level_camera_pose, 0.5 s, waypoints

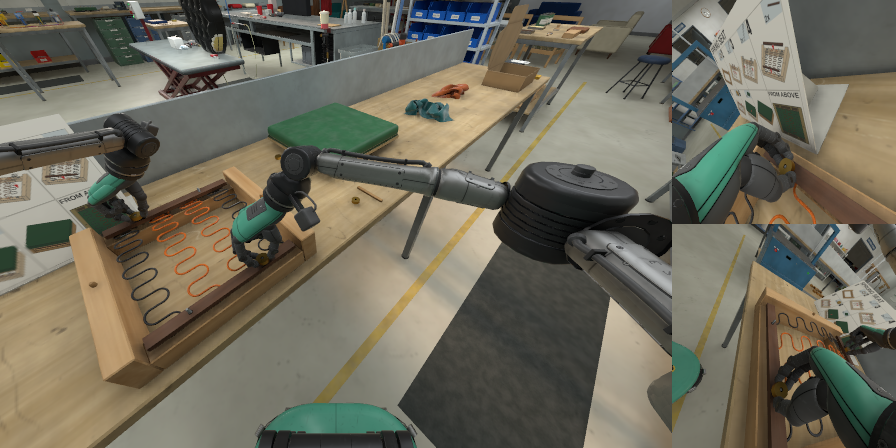R -151 384 267, -3 100 -1, -95 -3 -30, 15, tips 13 33 124, 25 63 125, 5 62 125, -10 40 61, -21 39 55. L -492 385 394, -3 100 -3, 98 4 21, 15, tips 16 -33 124, 25 -61 125, 5 -64 125, -10 -40 62, -21 -40 56. Base. Head 0 38. Camera 465, 0 73 68, 100 0 0
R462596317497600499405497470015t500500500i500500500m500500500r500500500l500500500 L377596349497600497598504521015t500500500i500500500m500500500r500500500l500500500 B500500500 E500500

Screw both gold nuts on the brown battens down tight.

R462596316498600502412497547000t505526490i496486496m501487495r500500497l500501497 L377597348497600500589503455001t501474489i497513495m501516493r500499496l500499496
